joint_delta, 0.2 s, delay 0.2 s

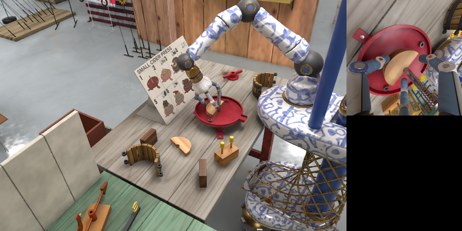R joints -12 48 41 92 -28 82 -141, 373 236 100, -33 -35 -88, -85 -30 44, 71, tips 0 -44 146, 38 22 147, -37 21 147. Torso joints 520. Base. Camera -268 1154 914, 55 -55 -62, -75 -66 -8

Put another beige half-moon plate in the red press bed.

R491438507509494399585509t500497500i503502500m496503500 B500500500
